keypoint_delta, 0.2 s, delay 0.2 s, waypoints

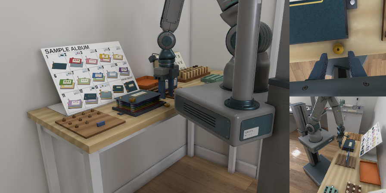R 83 281 945, 0 100 1, 70 -1 71, 40. Base. Camera 338, -1 29 96, 100 4 0

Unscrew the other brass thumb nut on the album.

R451458479476499527522500471 B500500500
